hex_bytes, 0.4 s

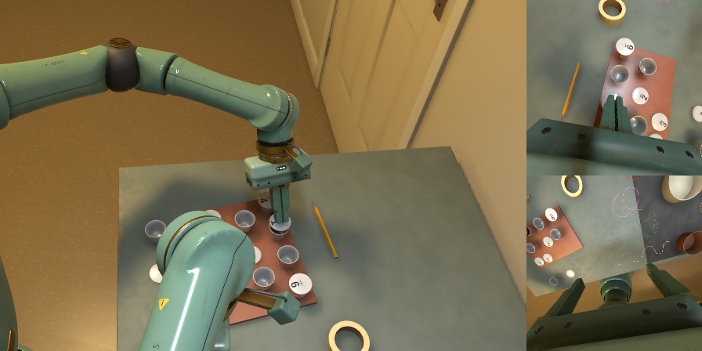R -19 670 261, 0 100 0, 8 0 -100, 110. L 101 874 592, 15 87 -47, -95 0 -31, 2. Camera 951, 6 79 62, 100 -8 0

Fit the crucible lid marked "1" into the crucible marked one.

8007FE8008008007FF0007DE80283F8008007FFFFF
